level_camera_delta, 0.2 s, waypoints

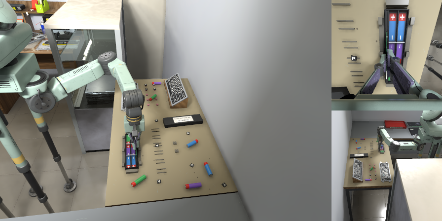R -97 714 641, 2 100 -6, -99 1 -14, 1. Base. Camera 1554, 3 62 78, 100 -6 0

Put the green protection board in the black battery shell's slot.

R500503500506500501499 B500500500
